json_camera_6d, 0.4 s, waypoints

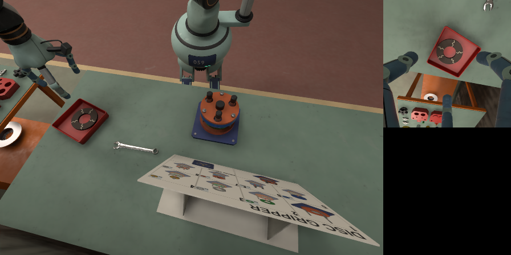R -399 -139 549, 2 48 88, -48 78 -41, 99, tips 0 -58 146, 50 29 146, -50 29 146. Base. Camera 614, -2 -48 -88
{"arm": {"position": [-0.399, -0.139, 0.549], "rotation": [0.877, 0.411, -0.249, -0.480, 0.776, -0.410], "gripper": 0.099, "thumb": [0.000, -0.058, 0.146], "index": [0.050, 0.029, 0.146], "middle": [-0.050, 0.029, 0.146]}, "base": [0.000, 0.000, 0.000]}

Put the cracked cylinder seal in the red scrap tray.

{"arm": {"position": [-0.375, -0.164, 0.551], "rotation": [0.877, 0.410, -0.249, -0.480, 0.778, -0.407], "gripper": 0.100, "thumb": [0.000, -0.058, 0.147], "index": [0.050, 0.029, 0.146], "middle": [-0.050, 0.029, 0.146]}, "base": [0.000, 0.000, 0.000]}
